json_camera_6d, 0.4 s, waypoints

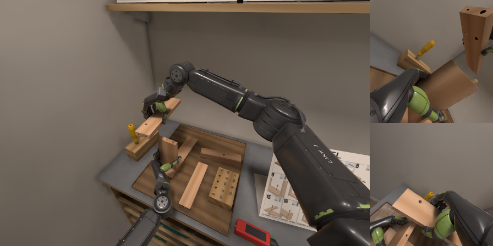R -115 -15 595, -3 80 60, -93 -24 28, 53, tips 14 13 124, 22 81 125, 4 82 126, -12 82 122, -27 75 109. L -72 142 686, 49 -54 68, 87 30 -39, 86, tips 15 6 124, 22 -103 125, 5 -88 127, -12 -93 123, -29 -96 106. Base. Head -13 38. Camera 633, 0 -79 -61
{"right": {"position": [-0.115, -0.015, 0.595], "rotation": [-0.373, 0.554, -0.744, -0.927, -0.244, 0.283], "gripper": 0.053, "thumb": [0.014, 0.013, 0.124], "index": [0.022, 0.081, 0.125], "middle": [0.004, 0.082, 0.126], "ring": [-0.012, 0.082, 0.122], "little": [-0.027, 0.075, 0.109]}, "left": {"position": [-0.072, 0.142, 0.686], "rotation": [-0.009, -0.784, -0.621, 0.870, 0.300, -0.392], "gripper": 0.086, "thumb": [0.015, 0.006, 0.124], "index": [0.022, -0.103, 0.125], "middle": [0.005, -0.088, 0.127], "ring": [-0.012, -0.093, 0.123], "little": [-0.029, -0.096, 0.106]}, "base": [0.000, 0.000, 0.000], "head": [-0.222, 0.659]}

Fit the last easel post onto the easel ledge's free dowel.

{"right": {"position": [-0.115, -0.015, 0.595], "rotation": [-0.373, 0.556, -0.743, -0.927, -0.245, 0.283], "gripper": 0.039, "thumb": [0.017, 0.065, 0.103], "index": [0.021, 0.050, 0.118], "middle": [0.005, 0.064, 0.121], "ring": [-0.012, 0.074, 0.121], "little": [-0.028, 0.074, 0.109]}, "left": {"position": [-0.118, 0.144, 0.685], "rotation": [-0.004, -0.784, -0.620, 0.900, 0.267, -0.344], "gripper": 0.071, "thumb": [0.014, -0.048, 0.121], "index": [0.021, -0.082, 0.129], "middle": [0.004, -0.076, 0.125], "ring": [-0.012, -0.085, 0.123], "little": [-0.029, -0.093, 0.108]}, "base": [-0.007, -0.007, -0.063], "head": [-0.222, 0.659]}
